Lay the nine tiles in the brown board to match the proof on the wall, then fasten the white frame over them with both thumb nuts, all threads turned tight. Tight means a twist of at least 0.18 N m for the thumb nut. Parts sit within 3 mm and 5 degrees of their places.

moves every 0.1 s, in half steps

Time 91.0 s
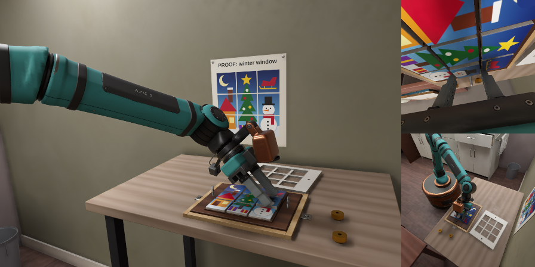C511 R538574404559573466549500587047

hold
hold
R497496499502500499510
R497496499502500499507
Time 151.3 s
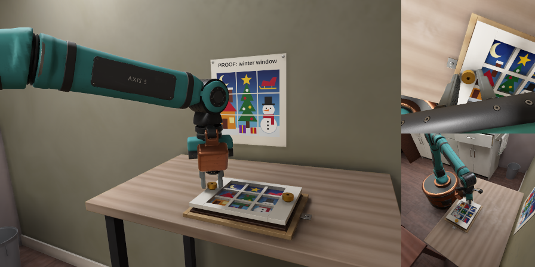C511 R504571423500600500599500514033

R498496500500374500500
R498498500500374500500
R497498501500374500500
R498496499501374498500
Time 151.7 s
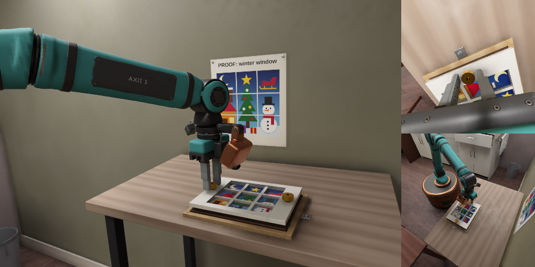C511 R504571423500600500556501583033

R497496500502374499500
R496496497500374500500
R498498499500374500500
R498498498500374500500
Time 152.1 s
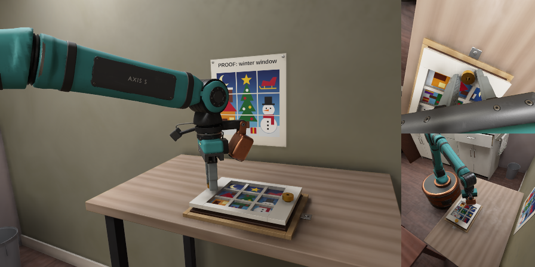C511 R504571423500600500476500597033

R498496500500374500500
R498496499500374500500
R498496499500374500500
R499496499500374500500
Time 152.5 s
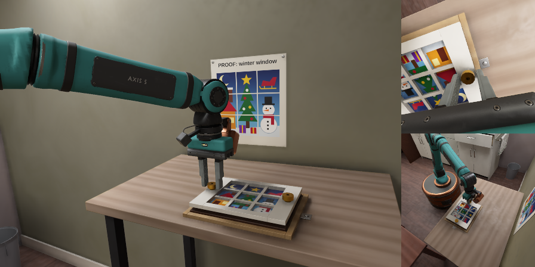C511 R504571423500600499412500547033

R497496499500374500500
R497496499500374500500
R498498498500374502500
R498496498500374502500
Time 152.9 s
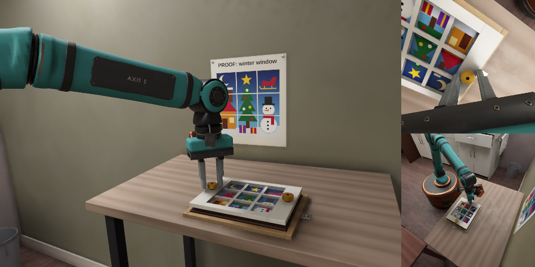C511 R504571423500600500406500466033

R498498500500374500500
R498496499500374500500
R498496499500374500500
R499496498500374500500
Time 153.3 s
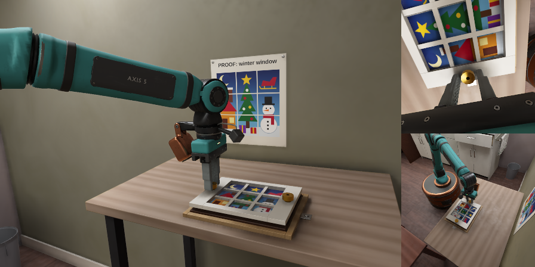C511 R504571423500600500462500407033

R497498499500376500500
R498496499500376500500
R498496500500400500500
R498496500500442500500
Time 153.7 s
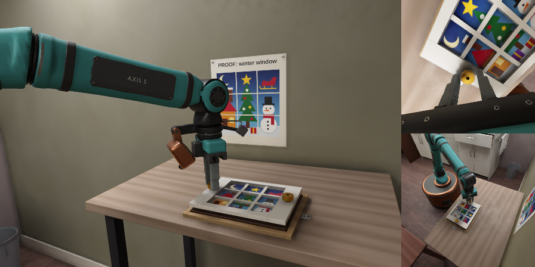C511 R504571423500600500533500406033

hold
hold
R498498499500502500484
hold
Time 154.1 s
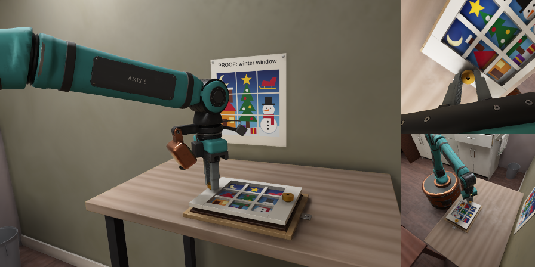C511 R504571423500600500537500407023

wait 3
R498496499500500500490
hold
hold
R498496499500546500500
R498496499500592500500
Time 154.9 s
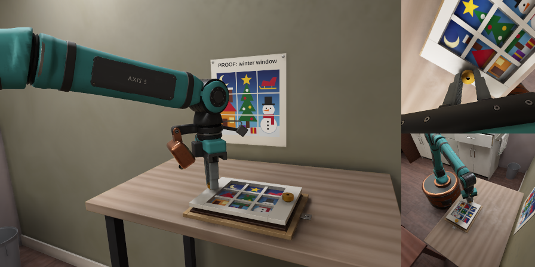C511 R504571423500600500520500402023

R498496499500622500500
R498496500500624500500
R498496498500626500500
R497496499500626500500
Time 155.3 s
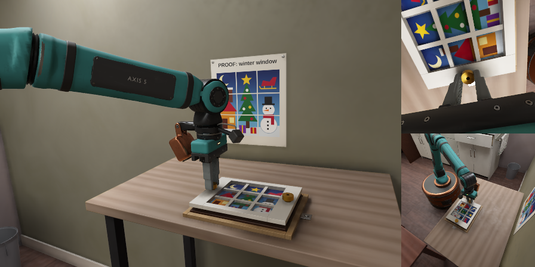C511 R504571423500600500442500419023

R497496499500626500500
R497496500500626500500
R498496499500626500500
R496496498500626500500
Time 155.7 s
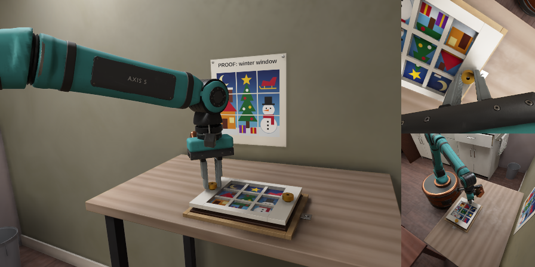C511 R504571423500600500401500489023

R496496499500626500500
R498496498500626500500
R498496498500626500500
R497496499500626500500
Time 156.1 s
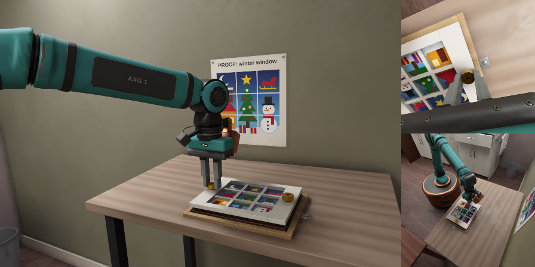C511 R504571423500600500425500566023

R497496500500626500500
R497496500500626500500
R497496498500626500500
R496496499500626500500
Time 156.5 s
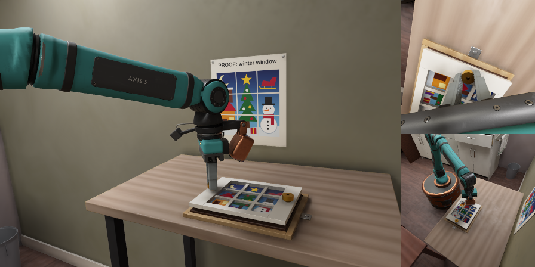C511 R504571423500600500499500600023

R496496500500626500500
R498498498500626500500
R497496499500626500500
R497496499500626500500
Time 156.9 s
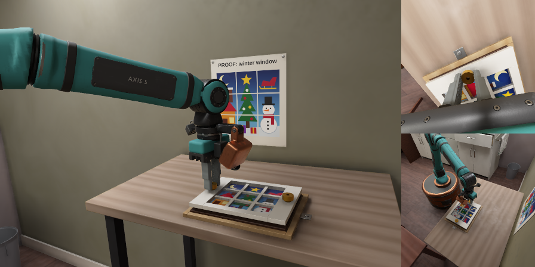C511 R504571423500600500574500568023

R497496500500626500500
R497496500500624500500
R496496498500624500500
R498498500500626500500
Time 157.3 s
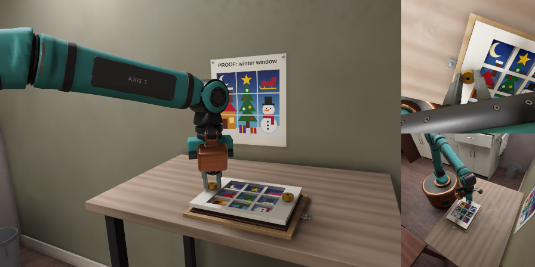C511 R504571423500600500600500492023

R498496500500626500500
R498496498500618500500
R497496499500580500500
hold
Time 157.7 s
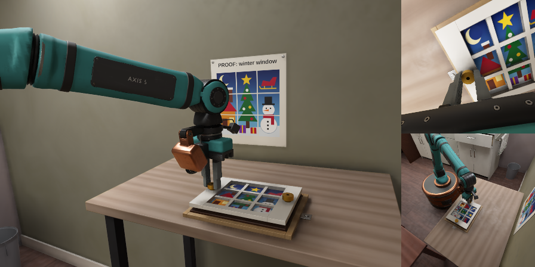C511 R504571423500600500574500432023

R497496500500508500500
hold
hold
R497496500499500499510
hold
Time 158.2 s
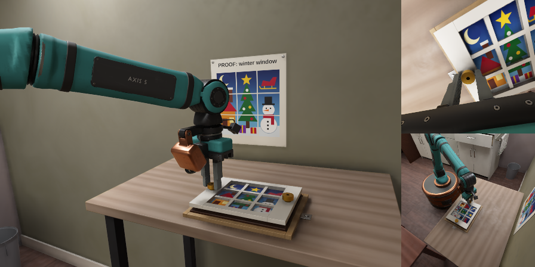C511 R504571423500600500573500432033

hold
hold
R499498499500476500500
R499498499500434500500
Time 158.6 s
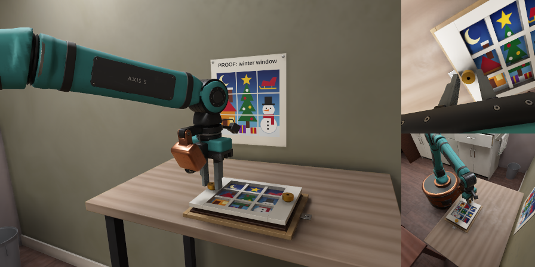C511 R504571423500600500576499435033

R499498498500398500500
R497496499500382500500
R497496499500380500500
R498496498500380500500
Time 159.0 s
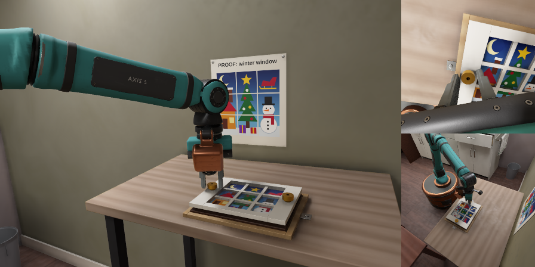C511 R504571423500600500600500501033

R498496498500380500500
R496496499500378500500
R496496498500378500500
R498498499500378500500
